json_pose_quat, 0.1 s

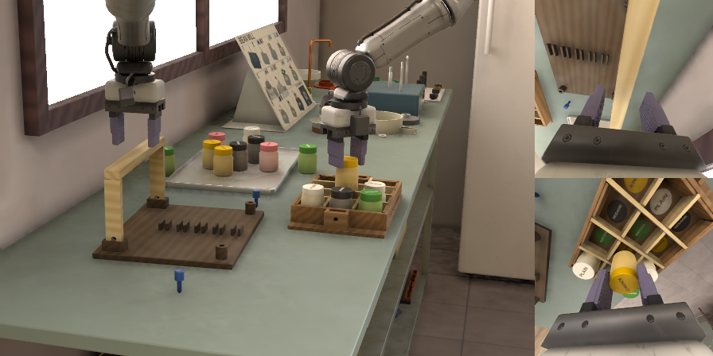R -73 3 116, 0 0 -100, -48 -88 0, 39. L 198 310 179, 0 0 -100, 93 36 0, 55. Base. Camera -806 1523 539, 50 -83 -27, -85 -52 2
{"right": {"position": [-0.073, 0.003, 0.116], "rotation": [0.001, -0.969, 0.248, 0.000], "gripper": 0.039}, "left": {"position": [0.198, 0.310, 0.179], "rotation": [0.002, 0.566, 0.824, 0.001], "gripper": 0.055}, "base": [0.000, 0.000, 0.000]}

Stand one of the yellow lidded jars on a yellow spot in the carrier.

{"right": {"position": [-0.073, 0.002, 0.114], "gripper": 0.030}}
